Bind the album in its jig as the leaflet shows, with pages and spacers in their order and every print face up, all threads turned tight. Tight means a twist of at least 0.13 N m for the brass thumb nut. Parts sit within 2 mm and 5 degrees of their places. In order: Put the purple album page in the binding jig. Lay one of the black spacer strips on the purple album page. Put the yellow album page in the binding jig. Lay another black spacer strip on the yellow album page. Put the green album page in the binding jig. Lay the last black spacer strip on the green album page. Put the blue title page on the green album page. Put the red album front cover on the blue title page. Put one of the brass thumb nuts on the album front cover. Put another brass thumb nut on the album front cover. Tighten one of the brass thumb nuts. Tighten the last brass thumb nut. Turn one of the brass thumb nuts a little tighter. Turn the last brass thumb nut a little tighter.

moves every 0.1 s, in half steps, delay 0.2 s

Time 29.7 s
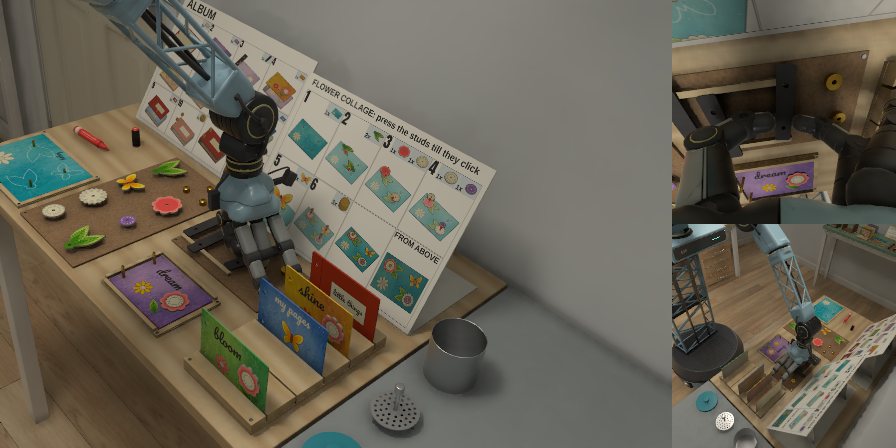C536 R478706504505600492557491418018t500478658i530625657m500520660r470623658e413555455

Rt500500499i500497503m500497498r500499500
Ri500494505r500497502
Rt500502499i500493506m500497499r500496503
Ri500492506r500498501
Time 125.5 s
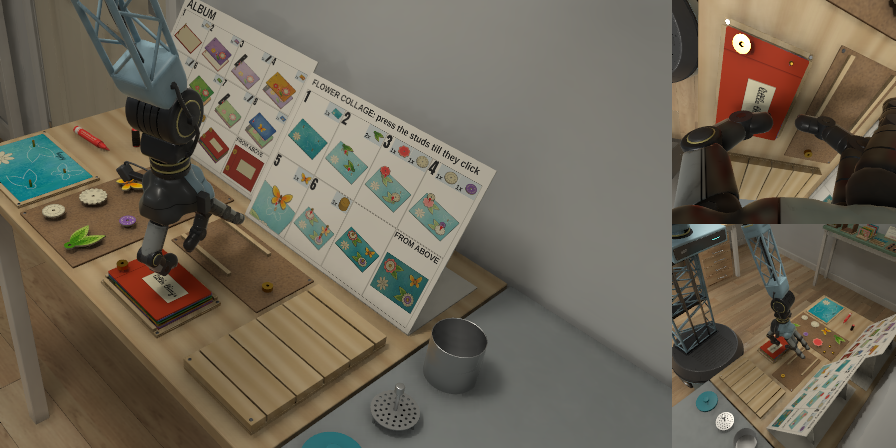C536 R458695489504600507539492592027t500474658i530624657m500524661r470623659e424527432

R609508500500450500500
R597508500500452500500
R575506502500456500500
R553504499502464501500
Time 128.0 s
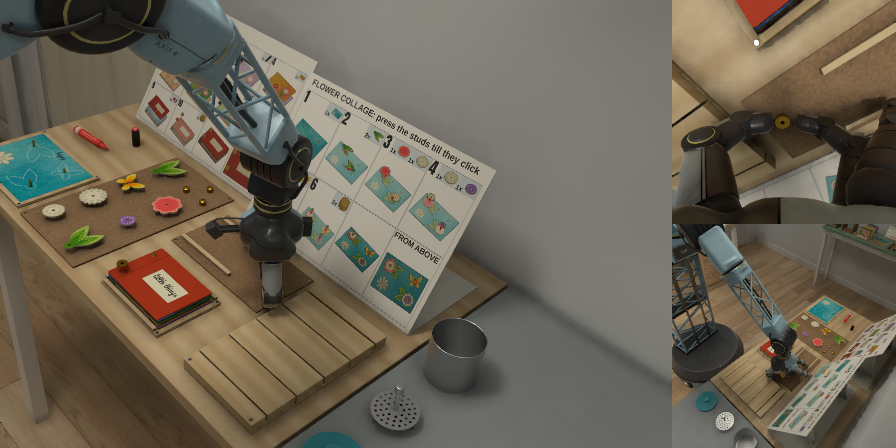C536 R488708488499600507484493598026t500475657i530624657m500524661r470623659e447554416

hold
Rt500504500m500494499
Rt500503500m500494499
Rt500503500m500498500
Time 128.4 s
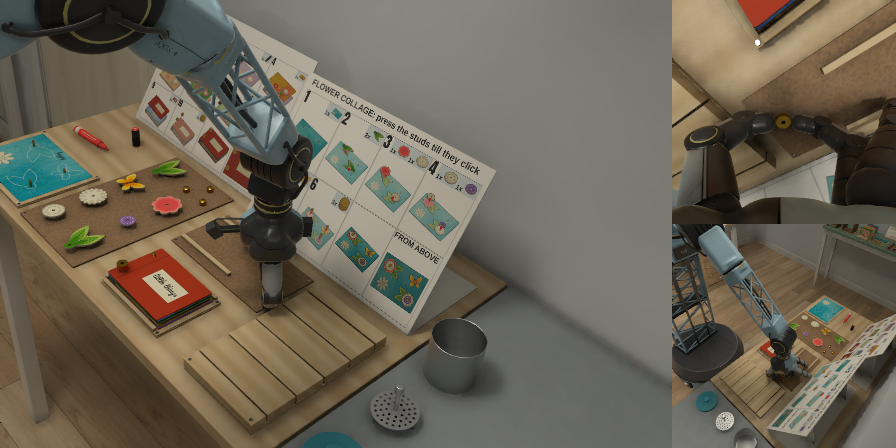C536 R489708488499600507484493598018t500478658i530624657m500519660r470622660e447554416

Rt500499500i500499501m500498499r500502498
Rt500499499i500494505m500498498r500499500
Rt500501499i500493506m500496498r500498502
Ri500492506r500498502
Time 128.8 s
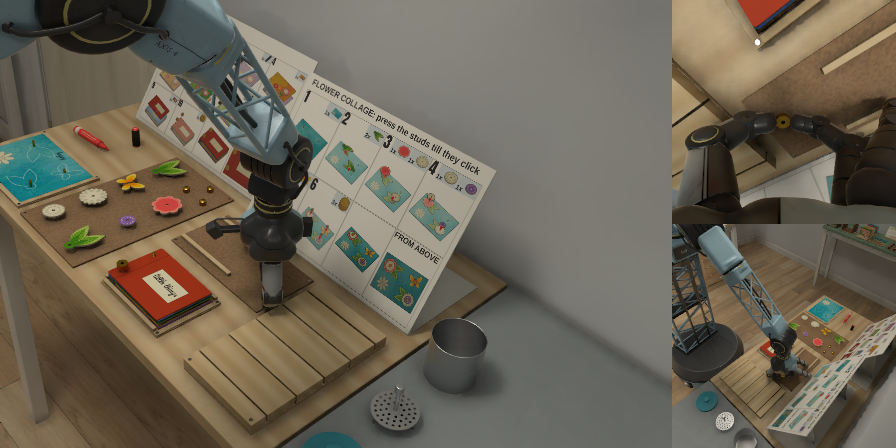C536 R489708488499600507484493598016t500478657i530623658m500517660r470620661e447554416

Ri500492506
hold
Ri500495503r500499500
hold
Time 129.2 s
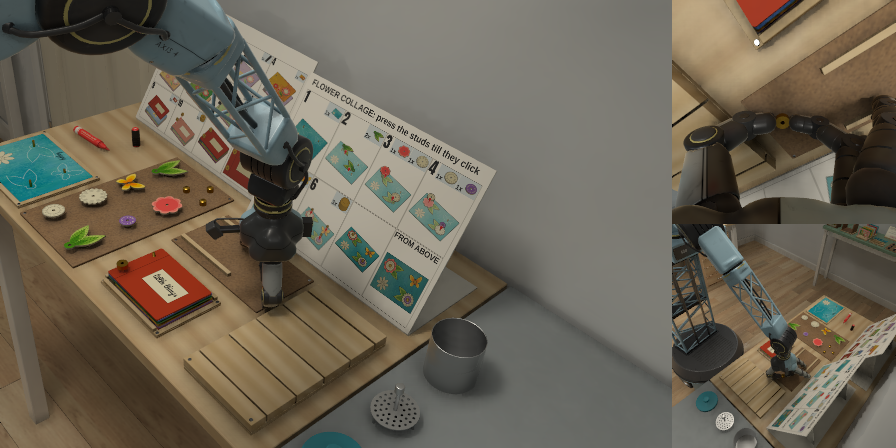C536 R489708488499600507484492598015t500478657i530614666m500517660r470618663e447554416

R500496500i500498501r500499501
R500488500r500495504
R500476500
R500468500r500499501
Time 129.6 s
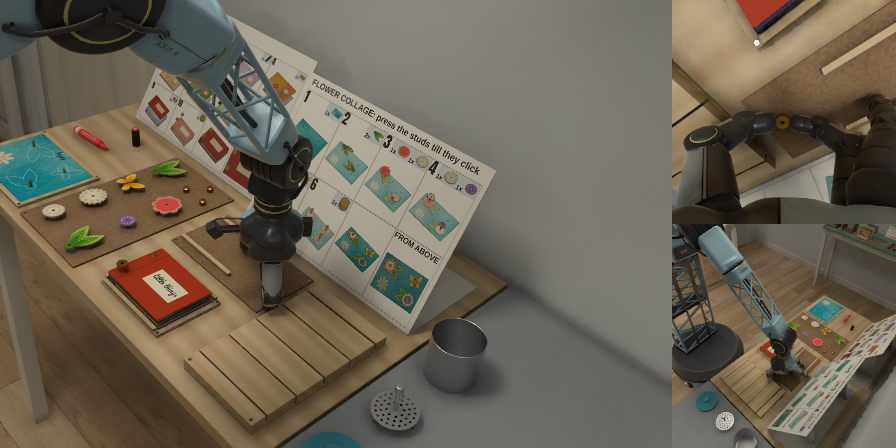C536 R489707488499600507484492598015t500478657i530611667m500516660r470616664e447554416

R498462499500492500500r500501499
R498462499500476500500
R489462503500456500500r500502498
R471468505499438502500r500499500
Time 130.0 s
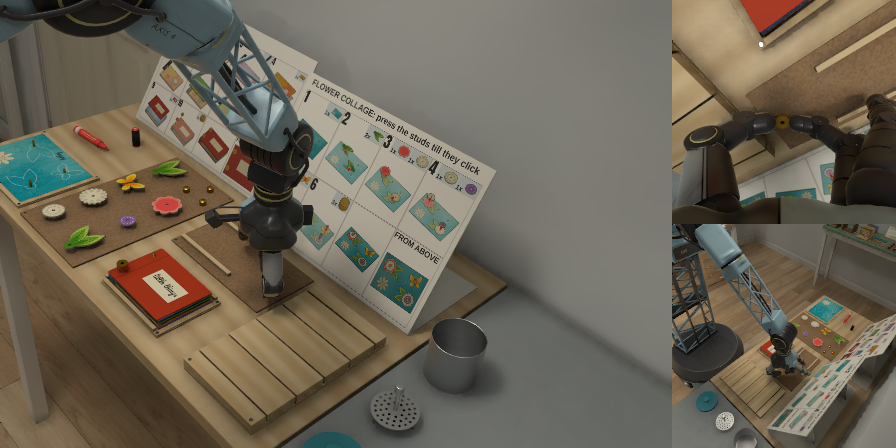C536 R488701488499600508480492598015t500478657i530610667m500516660r470614666e447550415

R453476510499426502500r500497502
R439488512500420500500
R429498512500420500500
R426502513500420500500
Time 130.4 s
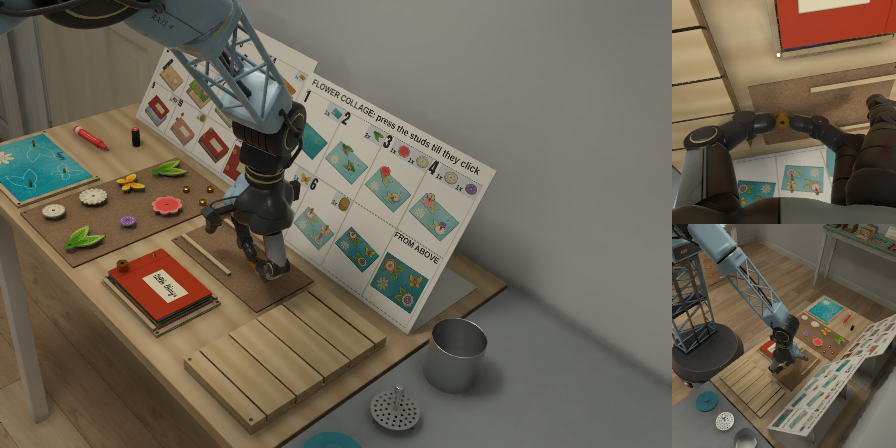C536 R480695490495600506434492575015t500478657i530610667m500516660r470612667e448546410

R428500514499422502500
R426500513499422502500
R426502513499422502500e501510504
R424502515500422500500e500510506
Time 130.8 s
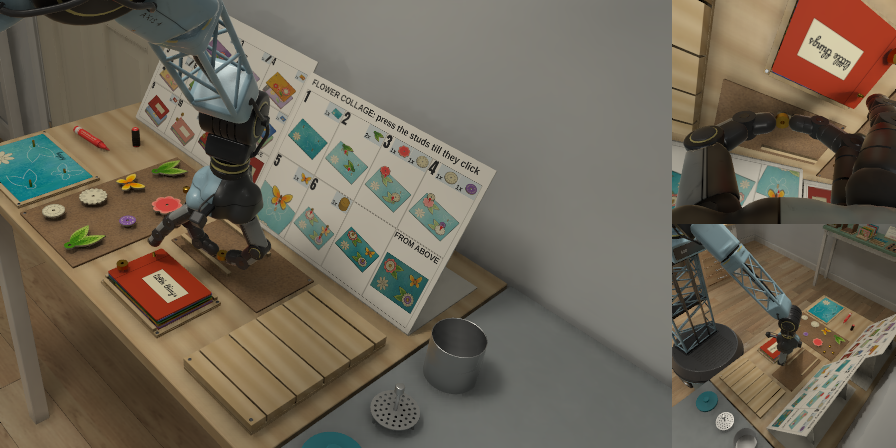C536 R465695493493600502404492528015t500478657i530610667m500516660r470611667e448546411

R428502514500422500500e497508509
R430500513499422502500
R435502512499422502500
R444502511499422502500
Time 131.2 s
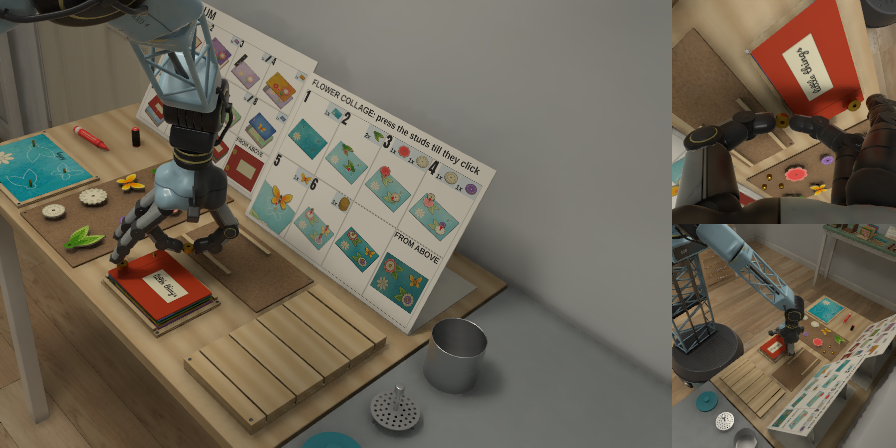C536 R450696495493600498404493473015t500478657i530610667m500516660r470611667e447547413

R453502508500422500500
R464500507500422500500
R475498506500426500500e503516505
R482500503499436502500
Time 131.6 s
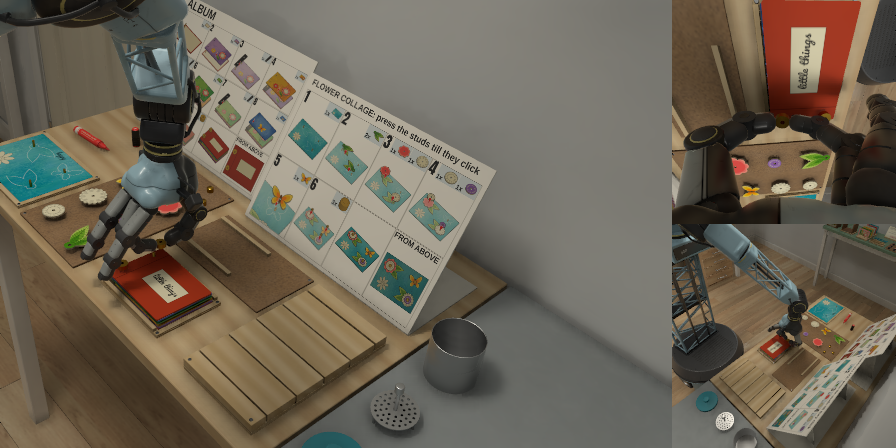C536 R440696497495600494433493426015t500478657i530610667m500516660r470611668e446549415

R489500501500450500500
R491500501500464500500
R493500502500478500500
hold
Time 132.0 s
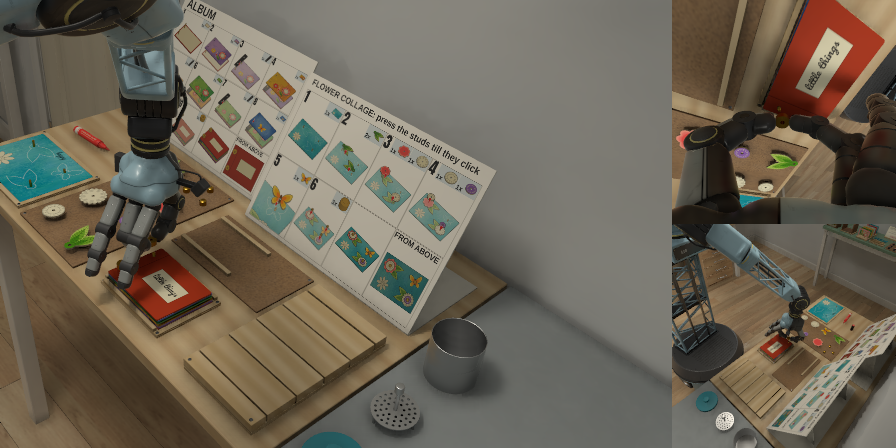C536 R437696498497600493466492406015t500478657i530610667m500516660r470611668e446551416

R503500499500498500500
hold
R500498500
hold
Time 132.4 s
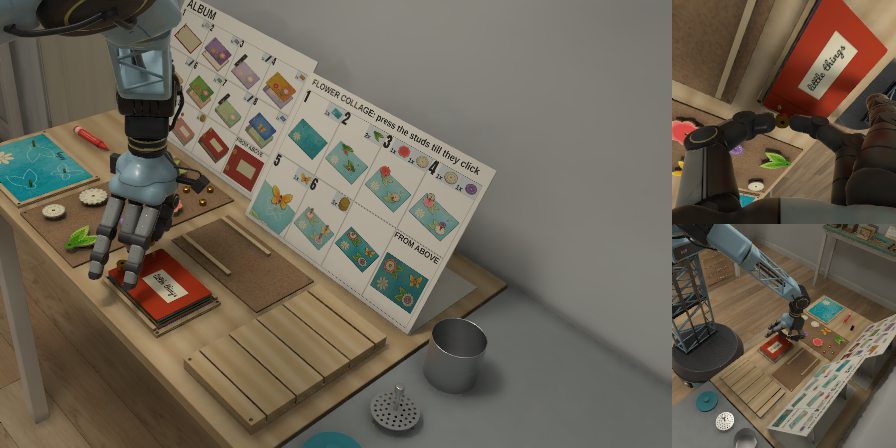C536 R437696498498600492470492405015t500478657i530610667m500516660r470611668e446551416

hold
R500500500
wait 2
R506512502504500499500
R510522501508500496500
R509524499
R504516501
R500512500
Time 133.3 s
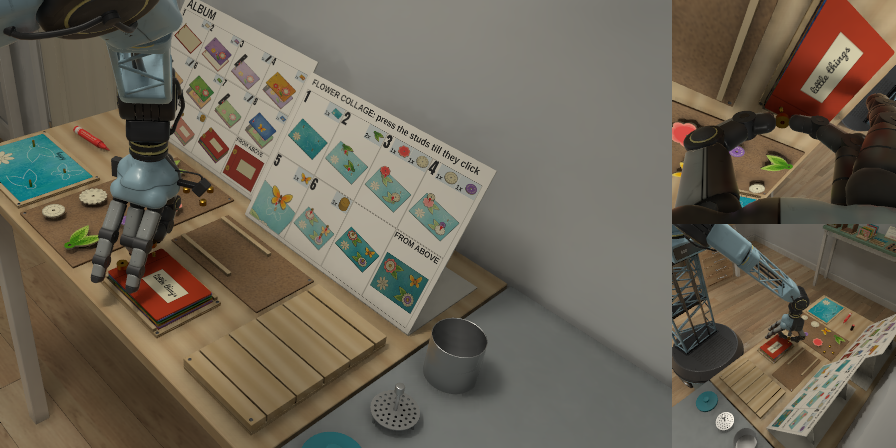C536 R439699498499600495470495405015t500478657i530610667m500516660r470611668e447552416

R500510500
R500506500
hold
hold
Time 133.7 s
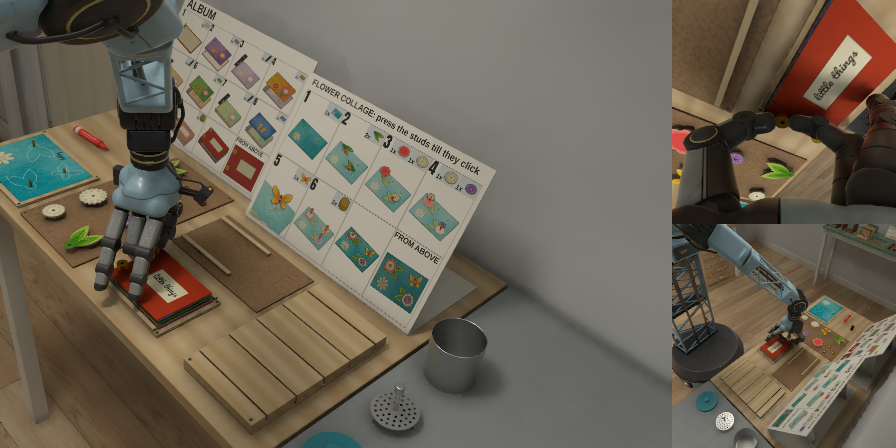C536 R439701498499600496470496405015t500478657i530610667m500517660r470611668e447553416

hold
hold
R500500500500522500500t500503499i500498502m500496499r500498501
R500500500500548500500i500496503r500496502
R497502501499576502500i500495503r500495503e469466536
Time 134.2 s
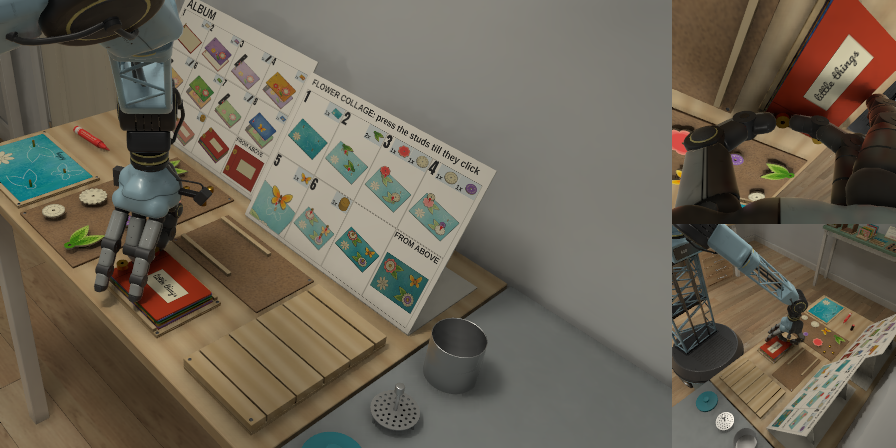C536 R439702498499600496465496406015t500478657i530610668m500517660r470611668e447553416

R497500501497594503500i500495503r500495503e455452548
R497498501497606503500i500496502r500496503
R498498499497610503500m500496498r500497502
R501498498499610504500
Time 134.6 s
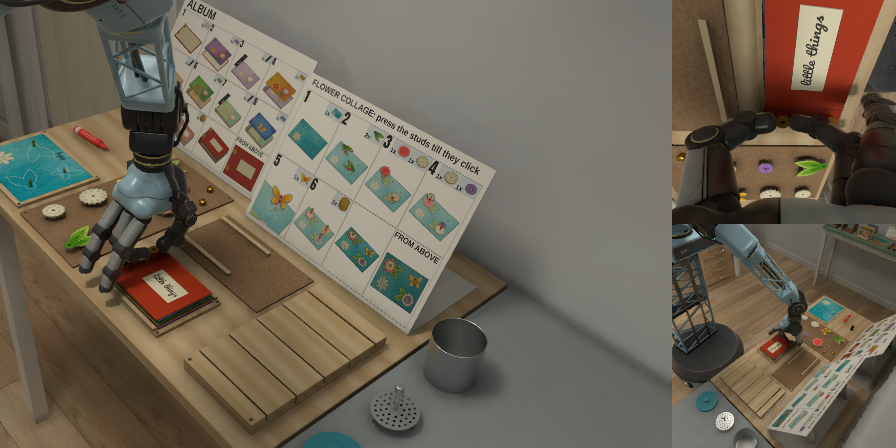C536 R438702498496600496423494436014t500479657i530605671m500516660r470606671e441547422

R500500500499608502500
R497500501499608502500
R497498501501608503500
R498500499501610503500
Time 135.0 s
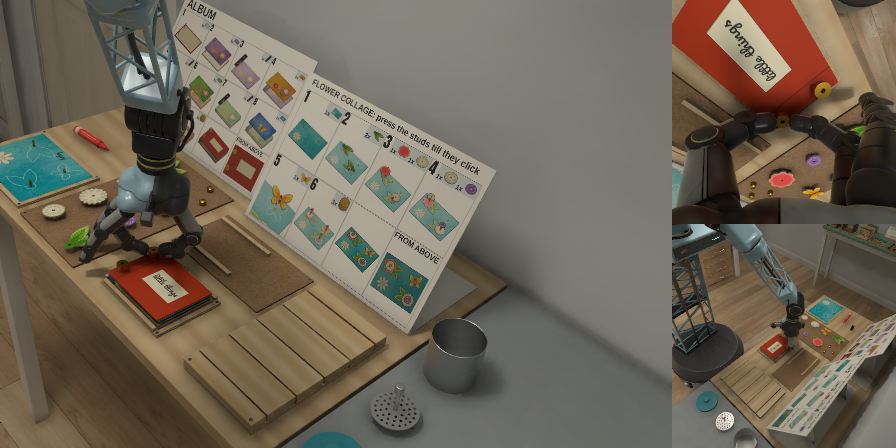C536 R438702499492600501402492518014t500479657i530603672m500516660r470604672e435540428

R498500499500610500500
R498500499500610500500
R497500501500612500500
R498500499500614500500
